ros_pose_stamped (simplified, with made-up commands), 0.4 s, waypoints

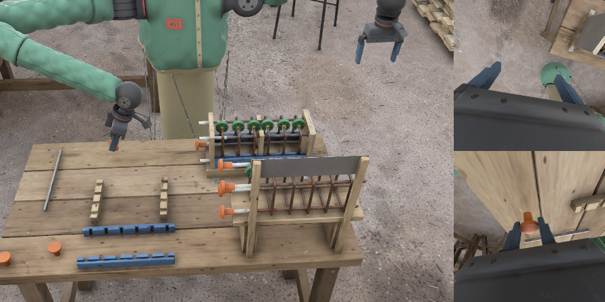R 604 -279 83, -1 -36 -93, 100 -5 0, 35. L 555 606 330, 0 0 -100, 0 -100 0, 110. Base. Camera 1837 -66 1154, -73 10 -68, 13 99 2
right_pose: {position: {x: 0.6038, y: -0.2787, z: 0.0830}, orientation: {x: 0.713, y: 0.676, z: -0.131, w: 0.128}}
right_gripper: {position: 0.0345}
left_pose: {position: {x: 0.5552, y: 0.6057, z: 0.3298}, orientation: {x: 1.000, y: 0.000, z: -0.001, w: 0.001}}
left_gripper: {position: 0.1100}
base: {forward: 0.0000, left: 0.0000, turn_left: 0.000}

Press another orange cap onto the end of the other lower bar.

right_pose: {position: {x: 0.6335, y: -0.2061, z: 0.0822}, orientation: {x: 0.724, y: 0.687, z: 0.049, w: -0.044}}
right_gripper: {position: 0.0002}
left_pose: {position: {x: 0.5557, y: 0.6053, z: 0.3297}, orientation: {x: 1.000, y: 0.000, z: -0.001, w: 0.001}}
base: {forward: 0.0000, left: 0.0001, turn_left: 0.000}
